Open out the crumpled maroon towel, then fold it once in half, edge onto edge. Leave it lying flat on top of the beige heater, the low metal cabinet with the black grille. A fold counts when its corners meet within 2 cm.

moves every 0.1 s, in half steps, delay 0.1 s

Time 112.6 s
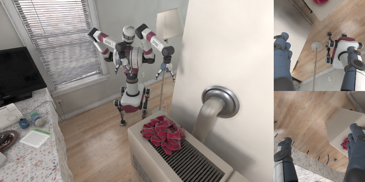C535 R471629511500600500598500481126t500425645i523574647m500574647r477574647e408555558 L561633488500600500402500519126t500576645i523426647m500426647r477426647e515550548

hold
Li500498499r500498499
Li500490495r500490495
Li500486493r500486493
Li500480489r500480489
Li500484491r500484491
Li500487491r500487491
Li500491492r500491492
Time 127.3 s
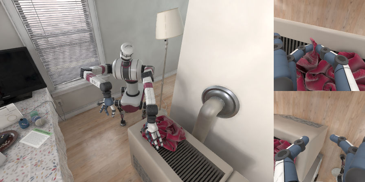C535 R444684435507593463423528557047t500467645i523602630m500532647r477602630e384626513 L520702386495593463438526574001t500499643i523412641m500481645r477413641e523628485

R496500499494474508500 L468498524511534488500m500518494
R496502499494474508500 L473502528511536491500r500503502
R496502499494474508500 L475506529513536492500r500503501
R496502499494474508500 L477508530513536492500
R496502499494476508500 L478510531513536492500r500501500
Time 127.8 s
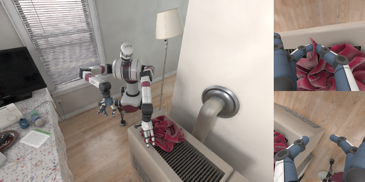C535 R443684435509591459410524535047t500467645i523602630m500532647r477602630e382627515 L513702393495597474468523592001t500499643i523412641m500481645r477419644e520626486

R496502499494476508500 L478510531512536494500r500503501
R496502499494474508500 L477510533513536495500
R496502499494474508500 L477510533515536493500
R496502499494476508500 L478510531513534492500
R496502499494476508500 L478510531512534494500
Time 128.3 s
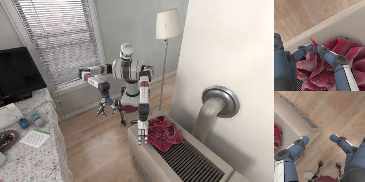C535 R442684435511590457402518512047t500467645i523602630m500532647r477602630e379628516 L507705402495599487501513599001t500499643i523412641m500481645r477422645e518626486

R496502499494474508500 L478508531512536494500
R497502498494474508500 L478510531513536492500
R496502499494474508500 L477514530513536492500
R496500499494474508500 L481518531511534498500
R496500499494474508500 L484522530511528508500
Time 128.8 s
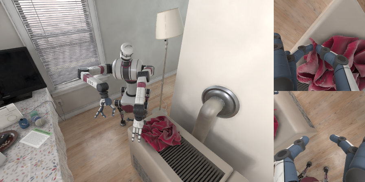C535 R441684435515588455401511488047t500467645i523602630m500532647r477602630e376629517 L501707410499600499533501594001t500499643i523412641m500481645r477422645e514627486

R496502499494476508500 L487526530510524514500
R496504499494476508500 L489532529510524517500
R496502499494474508500 L489532529509524518500
R497500498494474508500 L489534529509522518500
R497500498495480507500 L491526523507518515500
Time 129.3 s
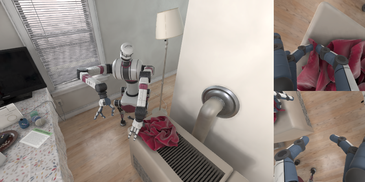C535 R440685434519587454407501463047t500467645i523602630m500532647r477602630e373631518 L497716419485598510555500583001t500499643i523412641m500481645r477422645e519627485

hold
hold
hold
L500502500
hold
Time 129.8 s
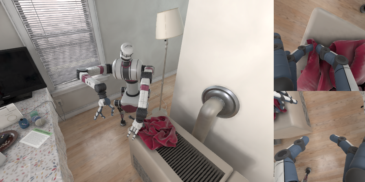C535 R440685434520587454409499459047t500467645i523602630m500532647r477602630e373631518 L497717421483598512559500581001t500499643i523412641m500481645r477422645e520628485

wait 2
L500498500t500495497i500497498m500514495r500497498
L500496500t500513501i500492494m500502499r500487493
L500492500t500526502m500490501r500481489
L500482500t500531502i500488490m500487502r500482489
L500470500t500529501i500489491m500486502r500488491
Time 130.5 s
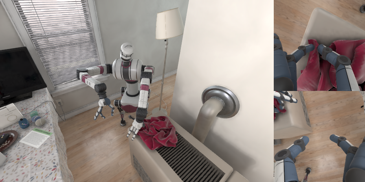C535 R440685434520587454409499459047t500467645i523602630m500532647r477602630e373631518 L497717421483598512559500581010t500508644i523408638m500480645r477412640e520628485

L500456500t500517500m500493501r500492493
R502500501 L503446500i500493494e495472511
R502500501500498500500 L510442500500494497500t500502500i500497498
R504500501 L520448499499486494500
R507500500500498500500 L530454499499476492500
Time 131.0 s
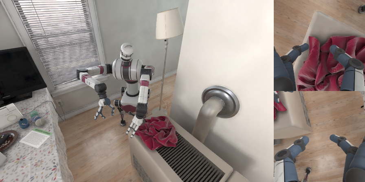C535 R440685434520587455409499459047t500467645i523602630m500532647r477602630e373631518 L498705421483598512557500582048t500534645i523397629m500468647r477398629e520621487

R509500501500496500500 L539462500497468491500
R509502501500494500500 L543466498498464489500
R509500501 L544468499498462489500
R512500501500496500500 L546468498498464489500
R509500501500496500500 L544468499498464489500
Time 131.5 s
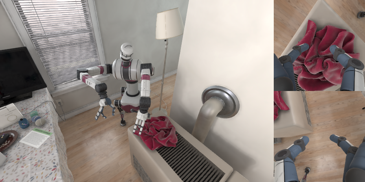C535 R442685434521587455410499456047t500467645i523602630m500532647r477602630e374631517 L508695420489599506532498595048t500533645i523398629m500468647r477398629e521611492

R509500501500494500500 L544466499496464488500
R509500501 L544470499496464488500
R512502501500496500500 L543472498497464491500
R514504500500494500500 L541478497497464493500
R518506498500494500500 L539484496498464496500
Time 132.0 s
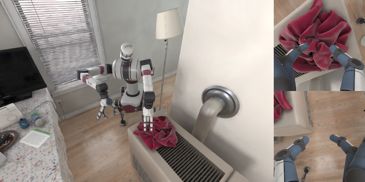C535 R445685435523587456412499452047t500467645i523602630m500532647r477602630e375632516 L521686420498600500496500600048t500533645i523398629m500468647r477398629e521605496

R519506497500494500500 L537492496498464499500
R522506496500492500500 L537496496497462500500
R521506495500492500500 L535498495496462502500
R522506496500494500500 L535498495496464502500
R523506494498494499500 L535498495496464502500
